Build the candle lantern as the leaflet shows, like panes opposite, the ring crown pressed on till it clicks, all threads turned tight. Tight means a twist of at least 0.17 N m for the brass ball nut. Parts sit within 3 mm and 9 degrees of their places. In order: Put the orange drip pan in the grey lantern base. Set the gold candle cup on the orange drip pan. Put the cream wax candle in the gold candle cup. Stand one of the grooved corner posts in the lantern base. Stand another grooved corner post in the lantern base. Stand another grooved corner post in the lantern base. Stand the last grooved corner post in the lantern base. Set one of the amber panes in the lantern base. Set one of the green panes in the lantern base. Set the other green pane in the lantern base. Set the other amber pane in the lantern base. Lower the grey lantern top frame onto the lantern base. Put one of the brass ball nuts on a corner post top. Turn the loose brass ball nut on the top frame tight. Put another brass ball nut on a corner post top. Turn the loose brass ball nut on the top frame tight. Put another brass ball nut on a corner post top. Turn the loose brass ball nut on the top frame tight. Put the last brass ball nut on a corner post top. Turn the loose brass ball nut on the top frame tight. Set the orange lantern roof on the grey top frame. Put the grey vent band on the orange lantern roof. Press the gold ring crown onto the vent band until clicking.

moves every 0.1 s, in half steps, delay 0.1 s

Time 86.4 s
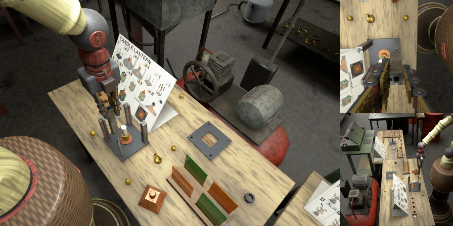C552 R460632350499600502426501433020e407488299

hold
hold
hold
hold
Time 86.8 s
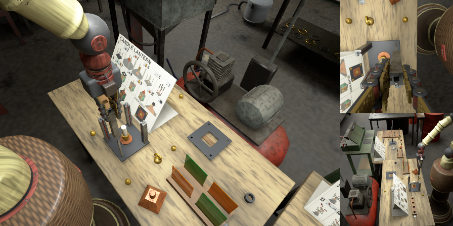C552 R460632350500600501426501433020e407488299

R501496498
R502500496
R502504496499500497500
R500506496
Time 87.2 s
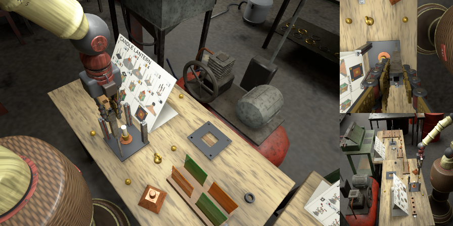C552 R461633350500600501426501433020e407488300

R499506497
R499506497
R499506497
R499506497
